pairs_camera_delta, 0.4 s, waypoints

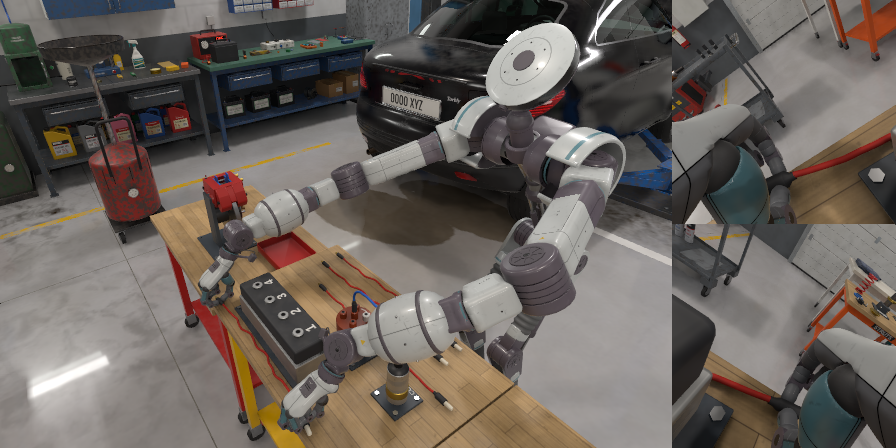R -399 271 1505, 4 85 53, -82 33 -47, 0, tips 23 44 132, 27 70 135, 9 54 81. L -78 503 1099, 3 85 52, 83 -31 46, 1, tips 23 -42 131, 28 -74 134, 9 -54 80. Base. Camera 1009, -4 -85 -52

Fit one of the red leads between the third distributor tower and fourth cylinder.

R: position x=-1 y=-45 z=-28 rotation rx=-3.1 ry=+1.4 rz=-1.8 grip=+1 thumb thumb_x=+5 thumb_y=+24 thumb_z=-14 index index_x=+5 index_y=-23 index_z=-16 middle middle_x=+0 middle_y=+2 middle_z=-2 | L: position x=-16 y=-85 z=-24 rotation rx=+10.3 ry=-6.8 rz=+4.2 grip=-1 thumb thumb_x=+4 thumb_y=-22 thumb_z=-12 index index_x=+3 index_y=+23 index_z=-14 middle middle_x=+0 middle_y=-2 middle_z=+0 | base forward=+0 left=+0 turn_left=+0.0
